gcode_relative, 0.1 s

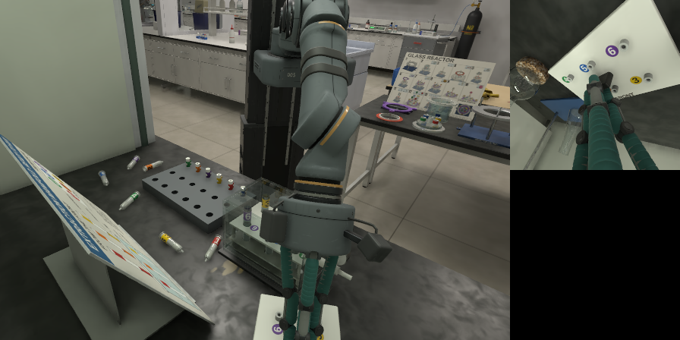R 835 -182 84, 47 -16 -87, -82 28 -50, 15. Camera 1062 -300 485, -86 17 -48, 17 98 5

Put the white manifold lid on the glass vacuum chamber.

G91 G1 X-0.1 Y0.5 Z22.7 A0.1 B-0.2 C2.4 S0.0
